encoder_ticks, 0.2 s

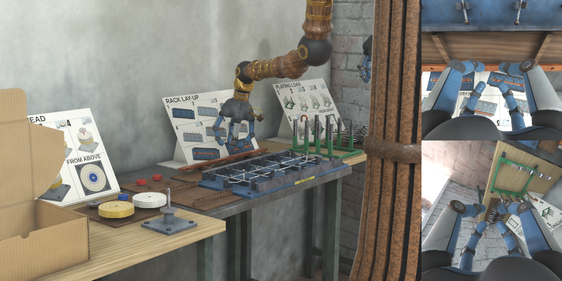R joints 9 -10 7 127 1 -98 -4, 501 -377 1128, 31 -10 -95, 93 -19 32, 44, tips 0 -32 179, 31 0 178, 0 31 178, -31 0 178. L joints -46 14 48 72 -16 -68 -26, 670 178 894, 24 8 -97, -87 46 -18, 50, tips 0 34 179, 35 0 179, 0 -35 179, -35 0 179. Torso joints 717. Base. Camera -1326 1398 1353, 85 -48 -19, -49 -87 0
2155,1929,2133,3495,2058,935,2000,44,0,-32,179,31,0,178,0,31,178,-31,0,178,1523,2208,2597,2870,1871,1278,1756,50,0,34,179,35,0,179,0,-35,179,-35,0,179,717,0,0,2048

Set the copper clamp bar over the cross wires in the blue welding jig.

2155,1930,2133,3494,2058,935,2000,44,0,-33,178,32,0,179,0,32,179,-31,0,179,1572,2253,2600,2803,1852,1282,1721,50,0,35,179,35,0,179,0,-35,179,-36,0,179,717,0,0,2048
